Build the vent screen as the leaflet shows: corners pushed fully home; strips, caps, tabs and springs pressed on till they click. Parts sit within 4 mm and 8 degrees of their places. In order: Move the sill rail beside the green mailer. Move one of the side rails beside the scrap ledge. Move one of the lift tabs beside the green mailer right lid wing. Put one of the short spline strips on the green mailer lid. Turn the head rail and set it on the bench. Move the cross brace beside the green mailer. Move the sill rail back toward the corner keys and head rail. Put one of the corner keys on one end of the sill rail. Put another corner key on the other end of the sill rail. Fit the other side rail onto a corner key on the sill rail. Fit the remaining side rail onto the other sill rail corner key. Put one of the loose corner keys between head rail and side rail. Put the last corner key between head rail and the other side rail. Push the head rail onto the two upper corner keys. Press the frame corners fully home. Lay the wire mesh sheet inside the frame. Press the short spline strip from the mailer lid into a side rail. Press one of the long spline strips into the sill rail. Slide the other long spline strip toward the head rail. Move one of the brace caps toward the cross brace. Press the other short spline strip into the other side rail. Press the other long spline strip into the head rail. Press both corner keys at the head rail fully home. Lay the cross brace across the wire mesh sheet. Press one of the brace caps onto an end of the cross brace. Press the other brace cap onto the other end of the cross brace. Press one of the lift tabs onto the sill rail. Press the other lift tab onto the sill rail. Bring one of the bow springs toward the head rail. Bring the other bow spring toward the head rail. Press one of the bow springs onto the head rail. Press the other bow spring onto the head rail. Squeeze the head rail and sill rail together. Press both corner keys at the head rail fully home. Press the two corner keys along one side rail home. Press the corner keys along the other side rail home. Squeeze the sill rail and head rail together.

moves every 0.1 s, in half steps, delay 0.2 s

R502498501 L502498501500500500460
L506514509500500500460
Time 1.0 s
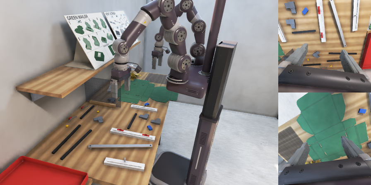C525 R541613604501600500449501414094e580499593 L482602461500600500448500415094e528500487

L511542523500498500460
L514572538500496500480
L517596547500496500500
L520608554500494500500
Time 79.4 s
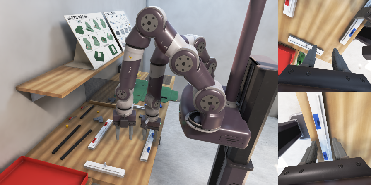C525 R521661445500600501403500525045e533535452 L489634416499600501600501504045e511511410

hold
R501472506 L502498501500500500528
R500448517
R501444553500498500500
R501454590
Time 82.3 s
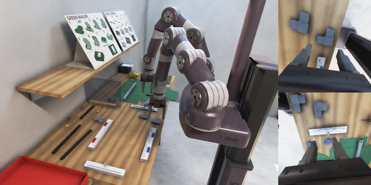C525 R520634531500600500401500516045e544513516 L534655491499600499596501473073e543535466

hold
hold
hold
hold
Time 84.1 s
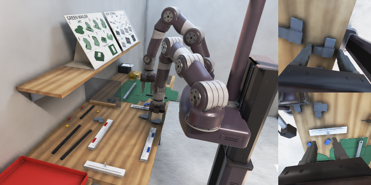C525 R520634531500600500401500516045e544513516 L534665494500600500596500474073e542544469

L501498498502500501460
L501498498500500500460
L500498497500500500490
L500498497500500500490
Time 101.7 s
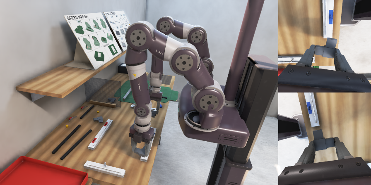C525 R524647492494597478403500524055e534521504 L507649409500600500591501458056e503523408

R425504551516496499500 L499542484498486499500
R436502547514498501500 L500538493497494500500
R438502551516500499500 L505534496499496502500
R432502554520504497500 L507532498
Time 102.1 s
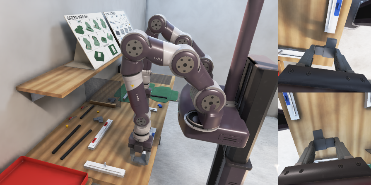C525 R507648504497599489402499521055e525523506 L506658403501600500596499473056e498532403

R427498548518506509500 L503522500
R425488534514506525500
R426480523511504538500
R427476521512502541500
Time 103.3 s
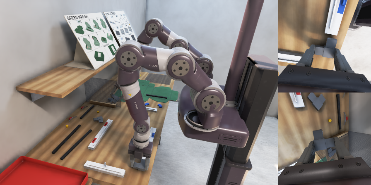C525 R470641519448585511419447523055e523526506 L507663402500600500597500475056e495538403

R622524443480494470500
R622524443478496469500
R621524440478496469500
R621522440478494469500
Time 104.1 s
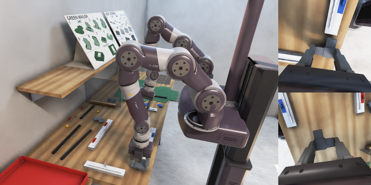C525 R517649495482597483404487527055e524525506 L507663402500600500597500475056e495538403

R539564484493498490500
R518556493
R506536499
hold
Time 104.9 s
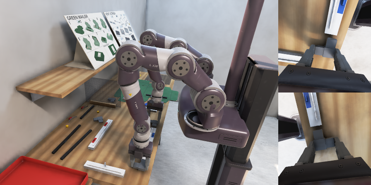C525 R530664489493597475403500525055e517541508 L507663402500600500597500475056e495538403

R501502498 L502504501
R502506494 L500506503
R503508492 L499510504
R502508494500498500500 L496510505
R501508496 L498508506499502502500
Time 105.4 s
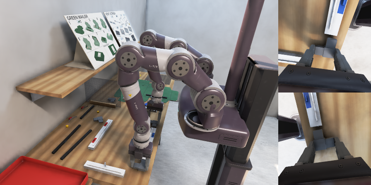C525 R530665488494597475403500525055e516543507 L507665403500600500597500475056e495539404

R501506496 L499504504
hold
hold
hold
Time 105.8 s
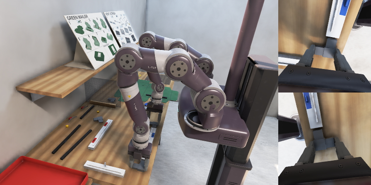C525 R530666487494597475403500525055e515544506 L506666404500600499597500474056e494541405

R501500496 L502500504
R500498490 L504498508
R500498487497502500500 L504498511501498498500
R498498489494502501500 L504500511504498498500
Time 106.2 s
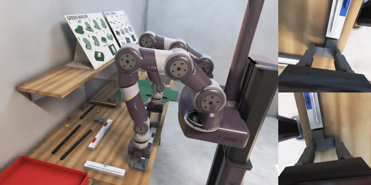C525 R529666486494597475403500525055e515544505 L506666404499600499596500474056e495541407

R500498490 L506498509
R500498490502500501500 L507498510500500500500
R500498487 L506498512
R498498486500502500500 L506498512500502500500
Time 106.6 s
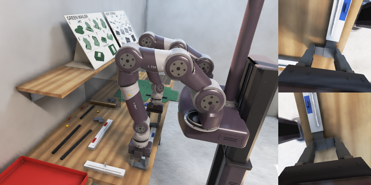C525 R529666485494596474403500525055e515544503 L507666406500600500597500474056e495541408

R496498485500502500500 L505498514500500500500
R496498485 L505498514500498500500
R496498485498498503500 L507498515
R496500485495498504500 L508498513506496499500
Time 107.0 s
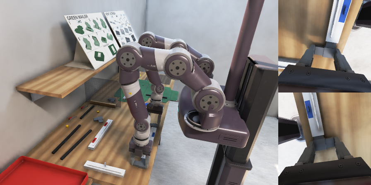C525 R529666483494597476403501526055e514543499 L507666408500600498597500474056e496541412

R495500484493500502500 L507500515507498498500
R496500485493502502500 L507500515507500498500
R496498485 L507498515
R496498485496502502500 L507498515503498500500
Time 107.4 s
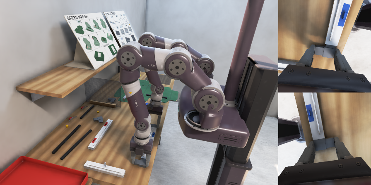C525 R528666481494596474403500525055e514544498 L508666410500600500597500475056e496541413

R497498488
hold
R497500488496502502500
hold
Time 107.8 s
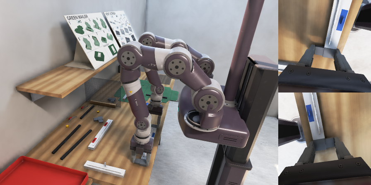C525 R528666480494596474403501525055e514543497 L508666411500600499597499475056e496541415

hold
R496498492498502503500 L502498507503498500500
R496498495499500502500 L501498506502500501500
R498500496 L500498503
R500500497499498502514 L502498501500502500514
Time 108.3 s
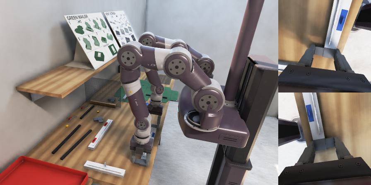C525 R528666480494597475403501525055e514543496 L508666411500600499597500475056e496541415

hold
hold
hold
R502496501 L501496498
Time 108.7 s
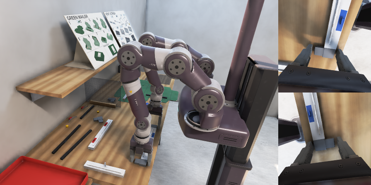C525 R528666480494596474403500524069e514543496 L508666411500600499596500474070e496541415

R502484501 L501484498
R502472501 L502472501
R503470500 L502470501
R503476500 L503476500
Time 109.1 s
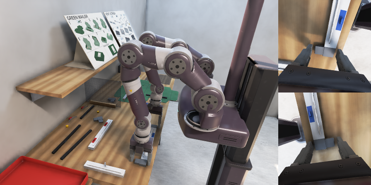C525 R527663480494596474403500524069e515540496 L508663411500600499596500474070e497537414

R503486500 L503486500
L500494500
hold
hold
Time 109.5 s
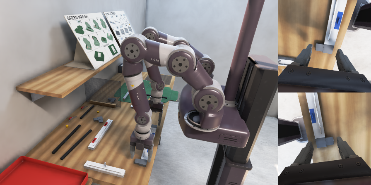C525 R528660480493596474403500524069e516537496 L508660411500600499596500474070e499534414

hold
hold
L503498500
L504498498
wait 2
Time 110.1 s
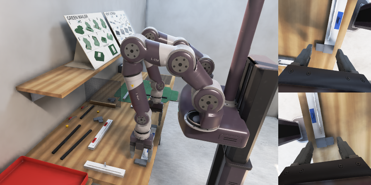C525 R528660480494596474403500524069e516537496 L508660411500600499596500474070e499534414

hold
R500472503502496501500
R499450512505490504484
R495454531512474507500
R492474551518458509500
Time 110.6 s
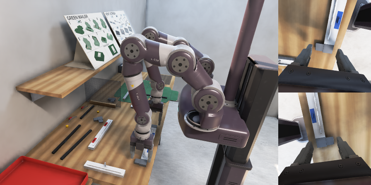C525 R527657480493597475403499523069e519531496 L508660411500600499596500474070e499534414

R488490563522448511500
R487496568522446511500
R486500569522444507500
R486500569522444504500
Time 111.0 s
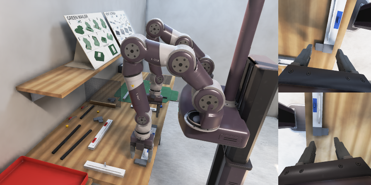C525 R525652492492599486401491487053e523526502 L508660411500600499596500474070e499534414

R488500570519442501500
R489500572518440499500
R485500574515438496500
R485500574514438495500
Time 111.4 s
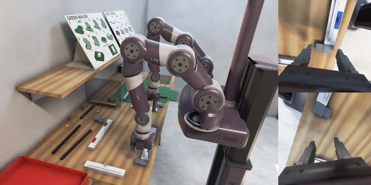C525 R523652505494600495412492453053e526525509 L508660411500600499596500474070e499534414

R485500571508440496500
R486498567505444496500
R487498555504456495500
R490496540502468497500
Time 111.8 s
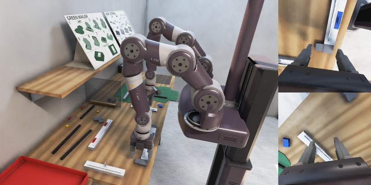C525 R520653519497600500440498420053e529526517 L508660411500600499596500474070e499534414

R493496530501478498500
R495498524500480500500
R496498522498480499500
R495502524498480499500
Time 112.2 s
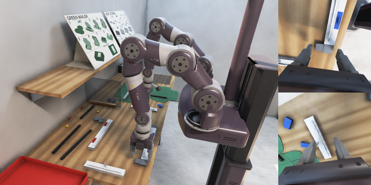C525 R518653527499600501460501409053e529527521 L508660411500600499596500474070e499534414

R494506525498482499500
R498508516500486500500
hold
hold
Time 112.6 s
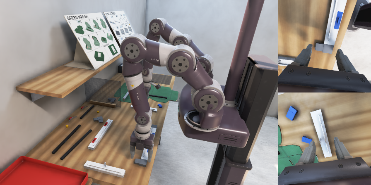C525 R517654532500600500472500404053e530529525 L508660411500600499596500474070e499534414

R501498498500500500500
hold
hold
R503526500
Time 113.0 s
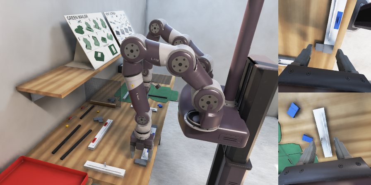C525 R517655533500600500474500403053e530529525 L508660411500600499596500474070e499534414

R504554498
R503562500
R503550500
R504526498
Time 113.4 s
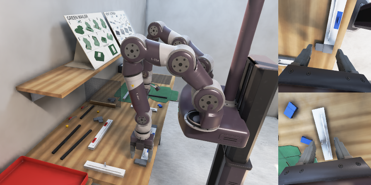C525 R517662532500600500474500403053e526537527 L508660411500600499596500474070e499534414

hold
R501498498
R501498498500500500460
R502498501500500500460
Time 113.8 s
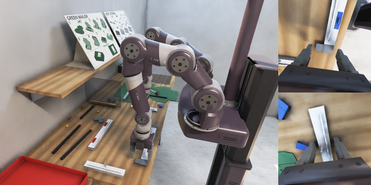C525 R517667532500600500474500403053e525540528 L508660411500600499596500474070e499534414

R502498501500500500460
R501498498500500500490
R501498498500500500490
R501498498500500500490
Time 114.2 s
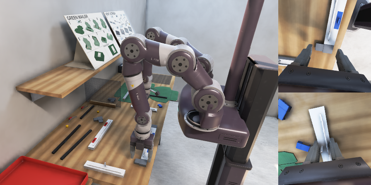C525 R517667533500600500474500403031e525540528 L508660411500600499596500474070e499534414

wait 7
R501496498
hold
R501498498
hold
R501496498 L500496500
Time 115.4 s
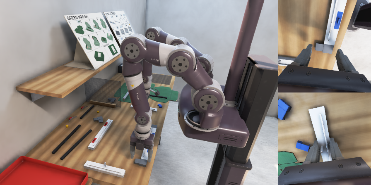C525 R517667532500600500474500403031e525540528 L508660411500600499596500474070e499534414

R501478498 L498476506500502500500
R501458498 L496458519500506500460
R503442500 L485462551500514500460
R503440500 L474478583500522500460
R502450501 L468490598500526500470
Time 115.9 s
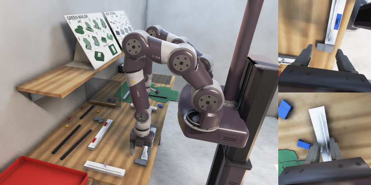C525 R517660532500600500474500403031e528533526 L507654416500600499595500469030e503527418

R501464498 L466496597503528500500
R501478498 L471498580503524500500
L475498561503518500500
L480496550502514501500
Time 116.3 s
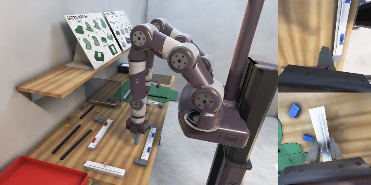C525 R517652533500600500474500403031e531526524 L501653433500600499589500454000e508527431

Re501502498 L483496547499512502500e498502533
L481498553500514500500e501506536
L480500565500518500500e507514535
L480500565502518501500e511516528
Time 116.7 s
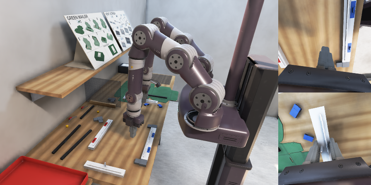C525 R517652532500600500474500403031e531526524 L497652444500600499584499445000e509527438

L482498554502516501500e508514523
L489498534503510500500e503510512
Le501506506
L499498502
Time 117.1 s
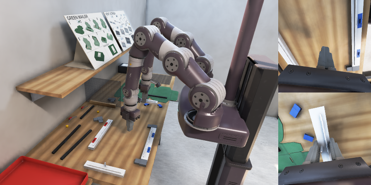C525 R517652533500600500474500403031e531526524 L493652457500600499576499435000e511530442

hold
hold
hold
L502500497
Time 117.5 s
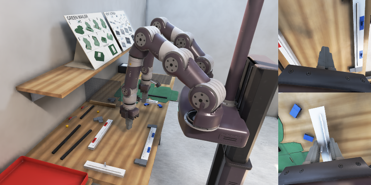C525 R517652533500600500474500403031e531526524 L492652458500600500576500435000e511530442

L501500496
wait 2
L502498497
hold
B500500501
B497501508
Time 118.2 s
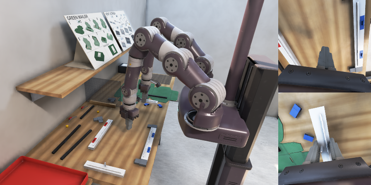C525 R517652533500600500474500403031e531526524 L492653458500600500576500435000e511530442

B491502522
B484503539
B478504553
B474505563
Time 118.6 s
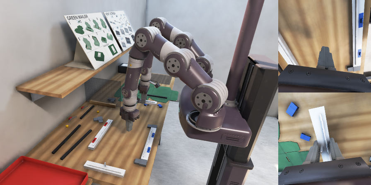C525 R514652527500600500480500402031e530526519 L494653451501600500580499439000e514530436

B471505570
B470505574
B470505572
B473505566
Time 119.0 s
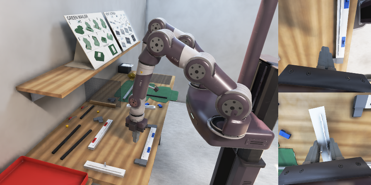C525 R510652506500600500499500400031e526526501 L505652427500600500590500456000e527530417

B477504556
B483503543
B489502527
hold
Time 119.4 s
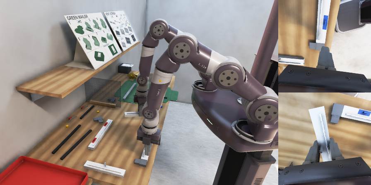C525 R510651487500600500516500401031e526526485 L518652409500600501596500471000e540530403

hold
hold
hold
hold
